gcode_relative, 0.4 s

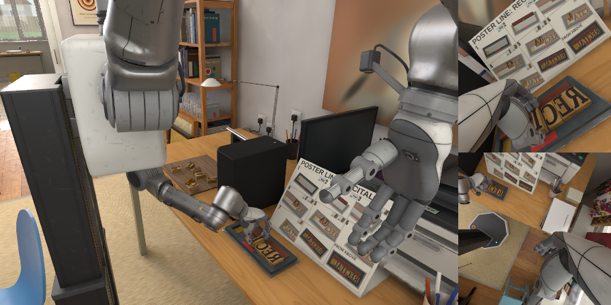R 278 -504 527, -79 1 -61, 61 0 -79, 104, tips 9 -10 133, 25 112 135, 7 113 135, -11 113 131. L 438 15 43, 6 1 -100, -98 -20 -6, 46, tips 13 -19 134, 26 -81 135, 7 -81 136, -11 -46 60. Base. Camera 30 -735 750, 34 85 -40, 93 -37 0

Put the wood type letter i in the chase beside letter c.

T2 G91 G1 X0.7 Y-4.4 Z-6.2 A0.0 B0.0 C0.0 S31.1
